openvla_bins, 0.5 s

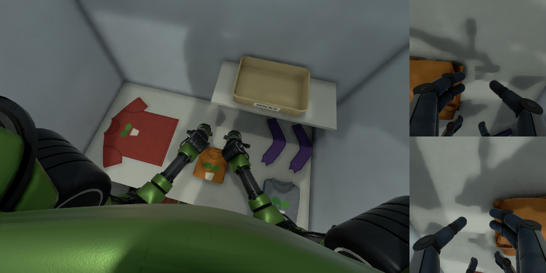R 130 35 970, -4 16 99, -31 94 -17, 38, tips 0 -28 145, 12 28 146, -12 27 146. L 14 8 982, 16 22 96, 19 -96 19, 41, tips 0 29 145, 12 -29 146, -12 -29 147. Base. Camera 967, 0 -40 -92

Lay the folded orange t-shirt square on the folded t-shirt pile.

121 150 120 96 125 130 72 128 128 129 128 127 128 128 126 128 124 150 121 97 119 131 71 128 127 128 128 129 128 128 129 128 128 128 128
